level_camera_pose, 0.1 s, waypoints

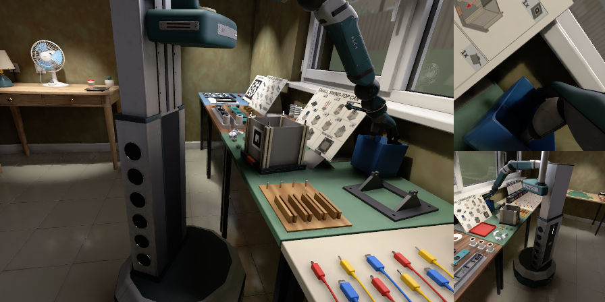R 594 282 846, 3 99 -12, 98 -1 22, 78, tips 15 2 126, 24 98 126, 6 91 126. Base. Camera 1095, 2 36 93, 100 -5 0
R648570461503599488598499522078t500500500i500500500m500500500 B500500500

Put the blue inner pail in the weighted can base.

R636557457503599487597500523096t505479492m499533490
